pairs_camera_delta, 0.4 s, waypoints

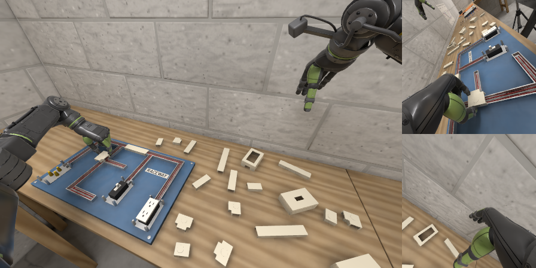R 294 -102 438, 0 80 60, 34 -57 75, 96, tips 15 -12 123, 21 106 124, 4 106 125, -13 107 122, -28 104 102. L -396 76 629, 5 80 59, -100 -1 9, 15, tips 15 -26 124, 15 -67 125, 7 -45 62, -10 -42 56, -22 -41 51. Base. Camera 492, 0 -80 -60

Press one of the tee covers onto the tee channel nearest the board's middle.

R: position x=+1 y=+0 z=+0 rotation rx=+0.0 ry=+0.0 rz=+0.1 | L: position x=+1 y=+6 z=+6 rotation rx=-1.4 ry=+1.1 rz=+0.7 grip=-15 thumb thumb_x=+0 thumb_y=-11 thumb_z=-3 index index_x=+1 index_y=+11 index_z=-3 ring ring_x=+0 ring_y=+0 ring_z=+0 little little_x=+0 little_y=+0 little_z=+0 | base forward=+0 left=+0 turn_left=+0.0
